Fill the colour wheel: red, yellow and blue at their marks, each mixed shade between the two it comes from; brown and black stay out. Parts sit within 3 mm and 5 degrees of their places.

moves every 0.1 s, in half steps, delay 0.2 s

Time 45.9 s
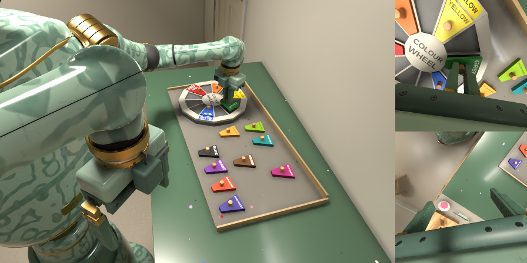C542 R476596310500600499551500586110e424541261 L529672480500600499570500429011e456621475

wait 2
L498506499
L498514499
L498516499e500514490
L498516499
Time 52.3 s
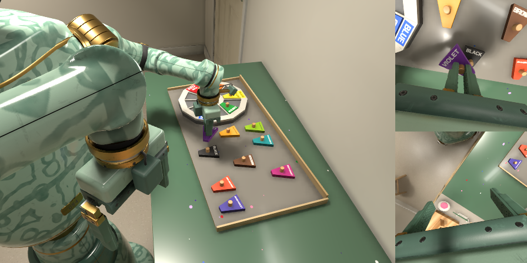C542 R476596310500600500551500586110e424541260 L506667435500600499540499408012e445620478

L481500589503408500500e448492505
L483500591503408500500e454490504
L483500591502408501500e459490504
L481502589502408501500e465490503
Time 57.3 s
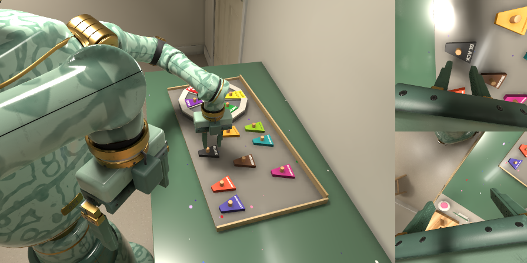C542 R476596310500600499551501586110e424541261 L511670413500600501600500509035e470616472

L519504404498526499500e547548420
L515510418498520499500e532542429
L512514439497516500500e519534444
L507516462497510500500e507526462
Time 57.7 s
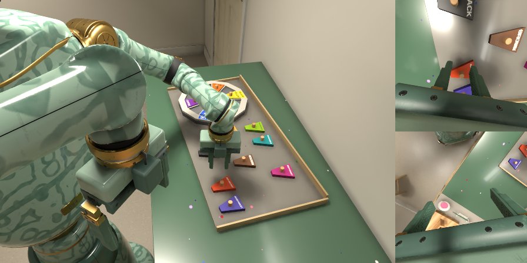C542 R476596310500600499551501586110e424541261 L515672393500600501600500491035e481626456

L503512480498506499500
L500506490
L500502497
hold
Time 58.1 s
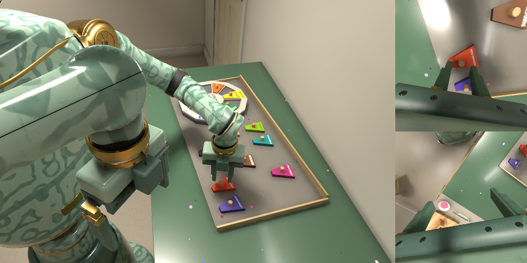C542 R475596310500600499551501586110e424541261 L516674387500600500599500485035e482630450

hold
L500514503
L502528504
L500530503
L499522502
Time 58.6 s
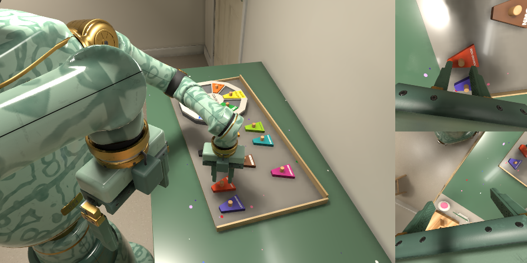C542 R475596310500600499551500586110e424541261 L516677387500600500599500485035e480631450

L498512499
L500506500
hold
hold
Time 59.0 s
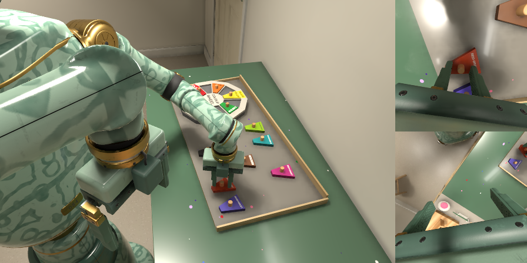C542 R475596310500600499551500586110e424541261 L516681387500600499599500485035e478633449

L500498500500500500466
hold
hold
hold
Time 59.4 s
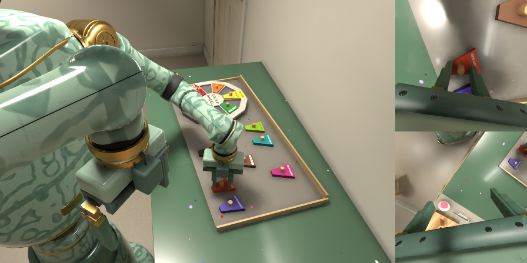C542 R475596310500600499551500586110e424541261 L516681387500600499599500485012e479633449

L499496502
L498474499
L499452502500498500500
L499448512500496500500e516474518
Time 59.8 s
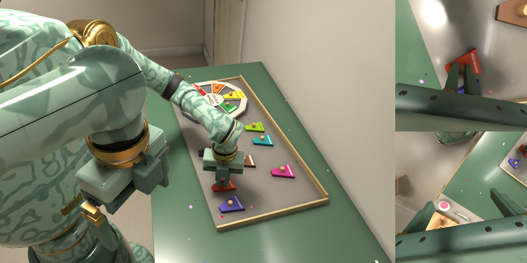C542 R476596310500600499551501586110e424541261 L516677387500600499599499485012e479632450

L499456527500492500500e506472528
L498466552500484500500e496462548
L495476572502476501500e484454563
L494484589502470501500e468448574
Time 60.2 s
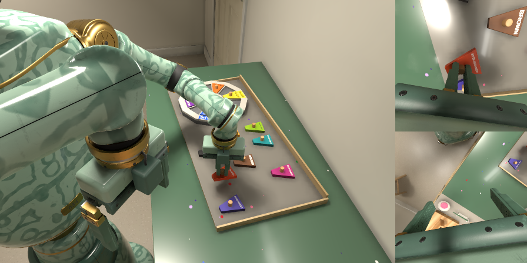C542 R476596310500600500551500586110e424541261 L516669394501600499600499492012e481625457

L494490602500466500500e454442578
L493494606500464500500e444446573
L493498606502466501500e437462558
L493500606502466501500e428486540
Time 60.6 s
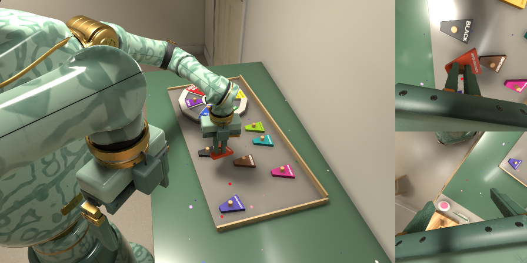C542 R475596310500600500551500586110e424541260 L515667415500600499598500518012e471613474

L493500606503464500500e422504528
L493500611503462500500e424510520
L493500611502464501500e433512511
L491500609502464501500
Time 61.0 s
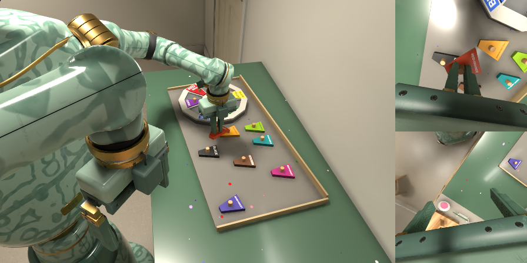C542 R475596310500600500551500586110e424541260 L514667438501600499590500543012e454612481

L491502609503464500500
L491502609503464500500
L491502609502464501500
L491502607502464501500e477508497
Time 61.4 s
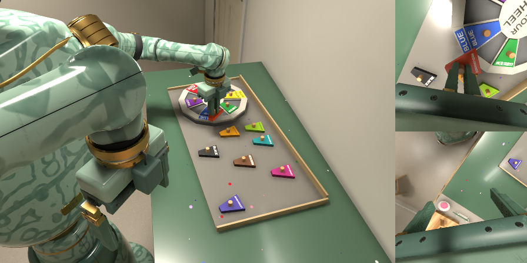C542 R475596310500600500551500586110e424541260 L513666462501600499575500566012e443614482

L491502607502464501500
L489502608502462501500
L492502605503464500500
L493502601503466500500
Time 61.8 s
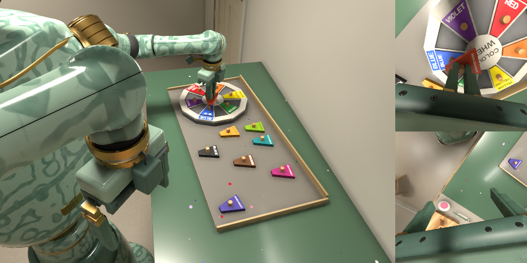C542 R475596310500600499551500586110e424541261 L512666486500600499554500584012e439614482

L492504592500468500500
L491510577500474500500
L493518558502480501500
L495524536502488501500e515514491
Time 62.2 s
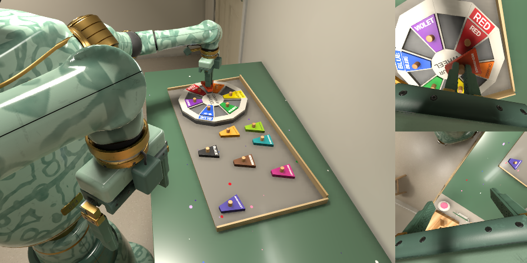C542 R475596310500600499551500586110e424541261 L511667506501600499533501594012e442612483

L495526519502492501500
L495518509
hold
L498502499
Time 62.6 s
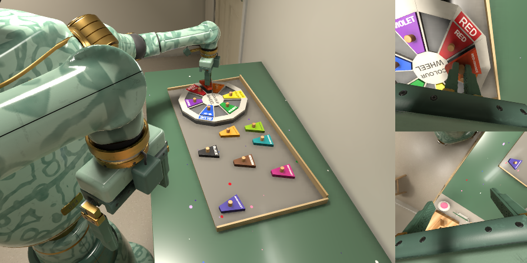C542 R476596310500600499551500586110e424541261 L511672512500600500526500596012e445614481

hold
hold
hold
L500506500500502500500
L500514500
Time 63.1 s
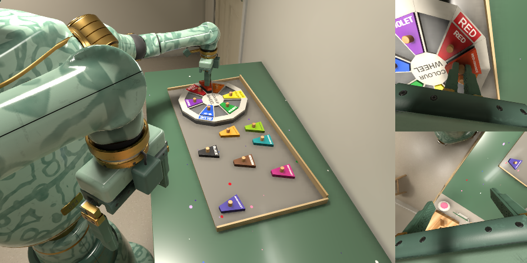C542 R475596310500600499551501586110e424541261 L510672512500600500526500596012e445615481

L500518500
L498516499
L498514499
L500512500
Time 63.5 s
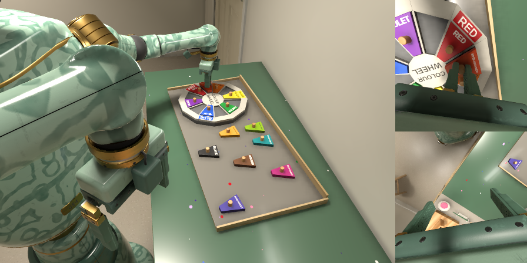C542 R476596310500600499551501586110e424541261 L511676512500600500527500596012e445616480

hold
hold
L500500500501502498523
hold
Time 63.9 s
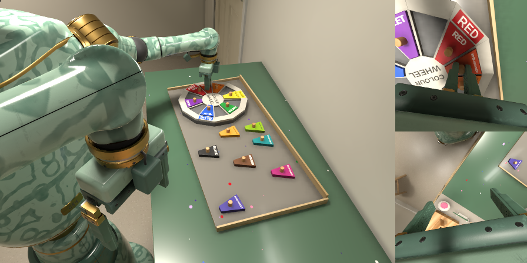C542 R475596310500600499551500586110e424541261 L511677512500600500527500596012e446616480

L500500500500500500500
hold
L500496500
L500480500
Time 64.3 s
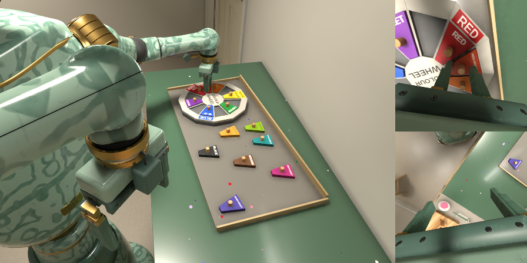C542 R475596310500600499551500586110e424541261 L511677512500600501528499596035e445617480

L500464497
L503468487500506500500
L505482474500512500500
L512490451498520499500
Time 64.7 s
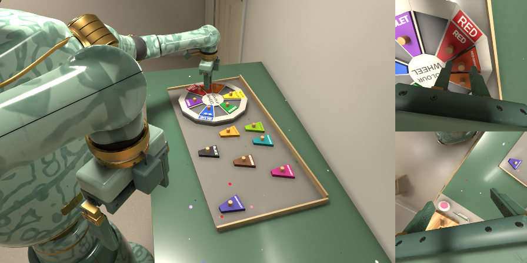C542 R475596310500600499551501586110e424541261 L511672510500600501530499595035e444615481

L517494429499530502500
L522496413499538502500
L525498400500544500500
L525498396498546499500
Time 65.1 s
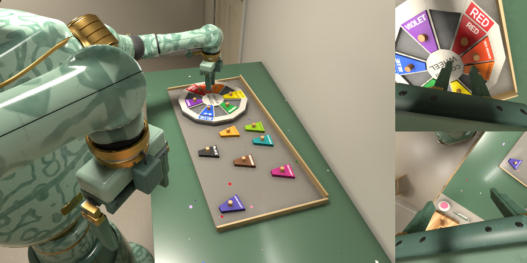C542 R475596310500600499551501586110e424541261 L514670496500600501550499587035e443615481

L527498394497548500500e522506494
L528500392497548500500
L528500392499546502500
L526500398499544502500
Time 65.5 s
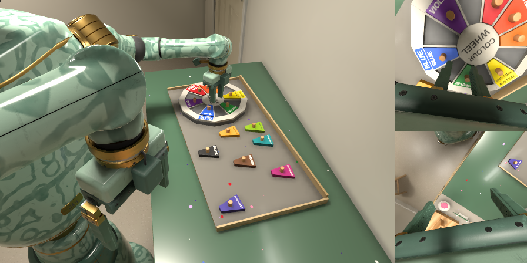C542 R475596310500600499551501586110e424541261 L519670475500600501574499567035e447616480

L524504407498542499500
L522510423498534499500e537508485
L515514441497526500500
L509516462497516500500
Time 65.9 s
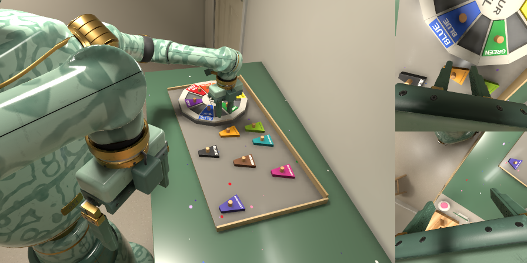C542 R475596310500600499551501586110e424541261 L524671454500600501592499540035e457615478

L506514479498510499500
L502508491
L500502497
hold
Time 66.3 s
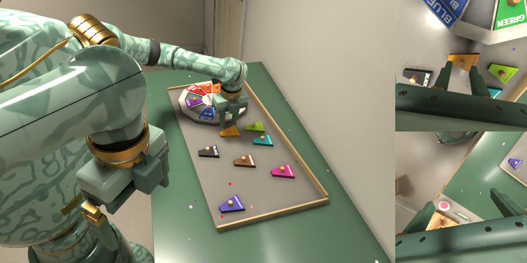C542 R476596310500600499551501586110e424541261 L526674447500600500596500529035e460617476

hold
L502514501
L500528503
L500528503
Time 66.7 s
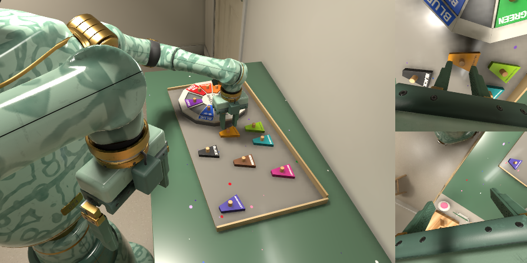C542 R475596310500600499551500586110e424541261 L526676447500600500596500529035e460618476

L500522500
L500514500
L500506500
hold
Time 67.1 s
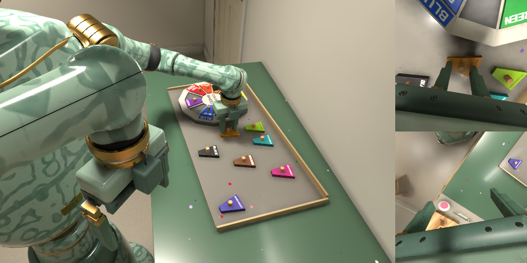C542 R475596310500600499551500586110e424541261 L527681447500600500596500530035e459620474

hold
L499500502500500500466
hold
hold
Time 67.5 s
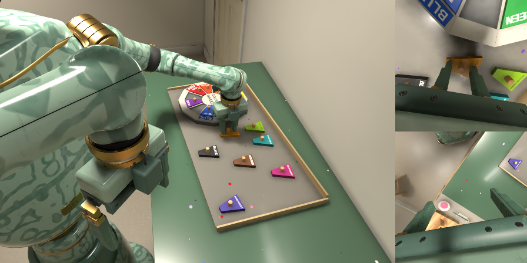C542 R475596310500600499551500586110e424541261 L526681447500600500596500530011e459620474

hold
L500494500
L500474500
L500452500
L500448510500496500500e502476514
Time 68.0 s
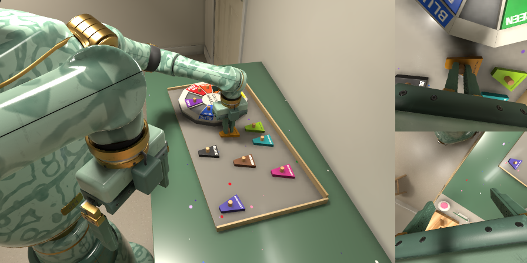C542 R476596310500600499551501586110e424541261 L526680447500600500596500529011e459619475

L500454526500494500500
L500466546500490500500
L501474564502484501500
L502484582502480501500
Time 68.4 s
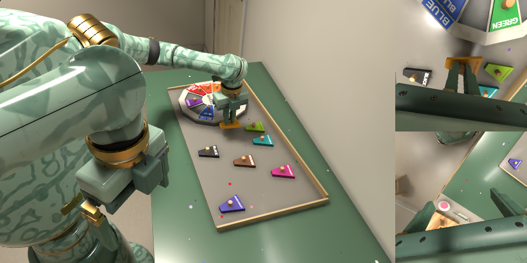C542 R475596310500600499551500586110e424541261 L527670451501600500595499533011e458614478

L502492592500480500500
L501496597500478500500e489504501
L501498600502476501500e496504499
L502500598503478500500
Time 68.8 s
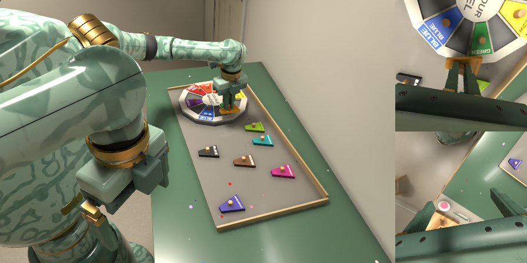C542 R475596310500600499551500586110e424541260 L527667469500600499589500546011e455613480

L502500595503478500500
L502498592503478500500
L502500585501480498500
L500510571503484500500
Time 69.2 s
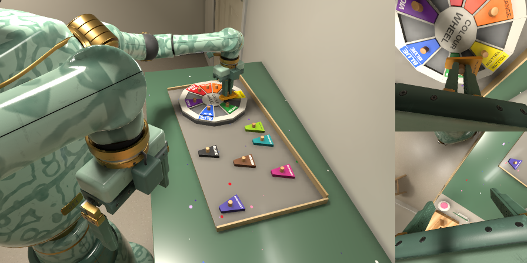C542 R475596310500600499551500586110e424541261 L528667491500600499579501561011e457612480

L501518554503488500500
L499522534503492500500
L501520518
L501512508
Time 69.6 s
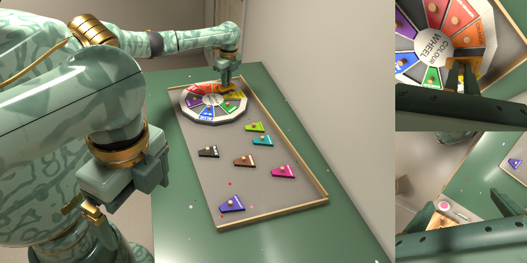C542 R476596310500600499551500586110e424541261 L529670505500600500571500570011e461611479

hold
hold
hold
hold
